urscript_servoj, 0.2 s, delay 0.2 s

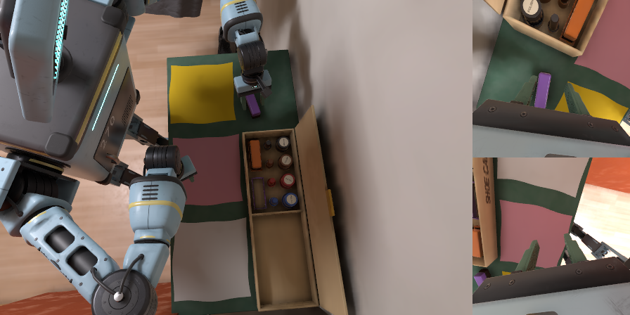R joints 117 29 -113 135 -96 75 -27, 292 -115 157, 6 -7 -100, -74 -67 0, 50. L joints 94 55 -96 113 80 -64 -2, 444 218 109, 13 -23 -97, -88 -48 0, 55. Torso joints 490. Base. Camera 491 -236 1039, -6 26 -96, 97 23 0
servoj([2.0345, 0.5011, -1.9647, 2.3623, -1.6773, 1.3154, -0.4626]) # right
rq_move(139) # right
servoj([1.6473, 0.9631, -1.6820, 1.9709, 1.3921, -1.1155, -0.0406]) # left
rq_move(128) # left
set_torso([0.490])
set_base([0.000, 0.000, 0.0000])

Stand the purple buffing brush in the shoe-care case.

servoj([1.5958, 1.0648, -1.6915, 1.9856, 1.3643, -1.0648, -0.0873]) # left
set_base([0.000, 0.000, -0.0001])
